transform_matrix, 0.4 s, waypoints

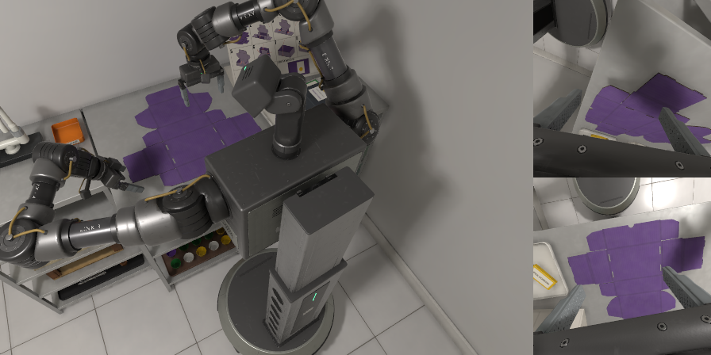R 456 27 306, 0 0 -100, 0 100 0, 110. L 437 337 100, 5 -55 -83, 98 17 -6, 110. Base. Camera -370 346 1091, 47 -33 -82, -54 -84 3
right matrix: -1.000 0.000 0.000 0.456 0.000 1.000 -0.002 0.027 0.000 -0.002 -1.000 0.306; gripper: 0.110
left matrix: -0.171 0.984 0.047 0.437 0.818 0.168 -0.550 0.337 -0.549 -0.056 -0.834 0.100; gripper: 0.110
base: 0.000 0.000 0.000

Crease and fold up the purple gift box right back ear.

right matrix: -1.000 0.000 0.000 0.456 0.000 1.000 -0.001 0.026 0.000 -0.001 -1.000 0.306
left matrix: 0.333 0.943 0.006 0.467 0.834 -0.291 -0.469 0.259 -0.440 0.161 -0.883 0.112
